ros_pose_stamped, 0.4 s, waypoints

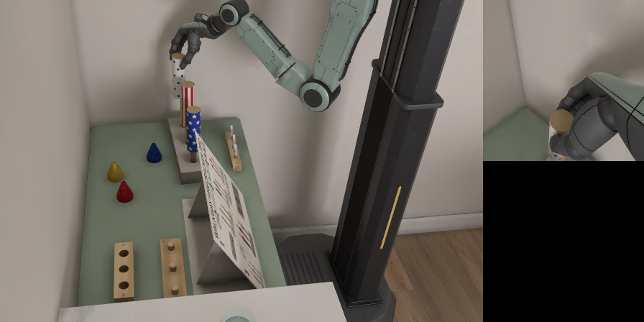R 508 -310 322, 45 15 -88, 31 -95 0, 35, tips 19 27 149, 30 81 150, 8 82 150, -14 51 67. Base. Camera 645 1286 1195, -17 -76 -63, -98 18 5
pose: {position: {x: 0.5079, y: -0.3099, z: 0.3216}, orientation: {x: -0.958, y: -0.151, z: -0.239, w: 0.038}}
gripper: {position: 0.0347}
thumb: {thumb_x: 0.0191, thumb_y: 0.0275, thumb_z: 0.1485}
index: {index_x: 0.0304, index_y: 0.0810, index_z: 0.1503}
middle: {middle_x: 0.0080, middle_y: 0.0816, middle_z: 0.1500}
ring: {ring_x: -0.0143, ring_y: 0.0513, ring_z: 0.0671}
base: {forward: 0.0000, left: 0.0000, turn_left: 0.000}

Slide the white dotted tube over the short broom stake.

pose: {position: {x: 0.4909, y: -0.3251, z: 0.3176}, orientation: {x: -0.963, y: -0.130, z: -0.236, w: 0.034}}
gripper: {position: 0.0204}
thumb: {thumb_x: 0.0202, thumb_y: 0.0378, thumb_z: 0.1468}
index: {index_x: 0.0297, index_y: 0.0753, index_z: 0.1491}
middle: {middle_x: 0.0079, middle_y: 0.0757, middle_z: 0.1482}
ring: {ring_x: -0.0143, ring_y: 0.0513, ring_z: 0.0670}
